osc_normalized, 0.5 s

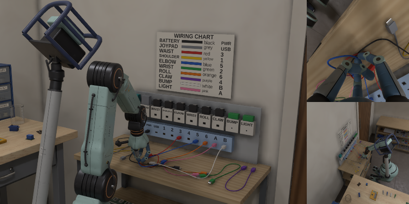R 378 79 23, 28 8 -96, 92 27 29, 15, tips 0 28 103, 7 4 145, -9 4 145. Base. Camera -942 -800 652, 83 51 -22, 53 -85 1

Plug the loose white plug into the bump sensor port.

[0.000, 0.000, 0.000, 0.000, 0.000, 0.000, 0.47, 0.000, 0.000, -0.014, 0.086, 0.050, 0.016, -0.089, 0.052, 0.016, -0.002, 0.001, 0.000]
